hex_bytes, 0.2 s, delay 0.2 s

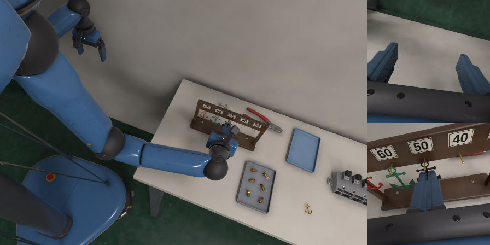R 234 794 462, 33 42 85, 93 0 -36, 2. L -311 825 810, 0 100 0, -95 0 30, 94. Base. Camera 898, 8 85 51, 100 -10 0

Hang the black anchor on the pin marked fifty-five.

7CD80979B800800800FFF800800800800800800000800800800
